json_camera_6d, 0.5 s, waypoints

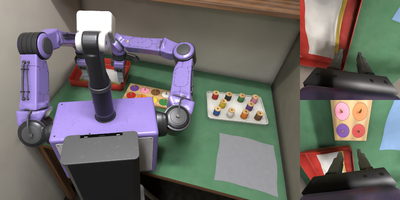R -153 -125 1239, -1 71 71, -7 70 -71, 44. L -339 -139 1247, -1 71 71, -7 70 -71, 44. Base. Camera 1699, 2 -70 -71
{"right": {"position": [-0.153, -0.125, 1.239], "rotation": [0.997, 0.059, -0.042, -0.071, 0.703, -0.708], "gripper": 0.044}, "left": {"position": [-0.339, -0.139, 1.247], "rotation": [0.997, 0.059, -0.043, -0.072, 0.705, -0.706], "gripper": 0.044}, "base": [0.000, 0.000, 0.000]}

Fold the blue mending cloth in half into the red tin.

{"right": {"position": [-0.153, -0.124, 1.236], "rotation": [0.997, 0.060, -0.042, -0.072, 0.705, -0.705], "gripper": 0.044}, "left": {"position": [-0.338, -0.138, 1.244], "rotation": [0.997, 0.059, -0.042, -0.072, 0.707, -0.703], "gripper": 0.044}, "base": [-0.096, 0.003, -0.071]}
